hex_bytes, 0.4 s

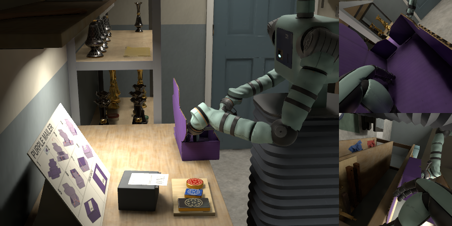R 178 641 1867, -83 55 -7, 4 -7 -100, 60, tips 13 3 104, 18 75 105, 3 75 105. L 78 639 1544, -7 100 0, 39 3 -92, 81, tips 13 12 102, 18 -89 104, 3 -89 105. Base. Camera 1452, 0 30 95, 100 0 0

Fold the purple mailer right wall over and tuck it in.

8438559D67DC67F78842380080080080080080080080080080280C7FD80080080016B800800800800800800800800800800800800
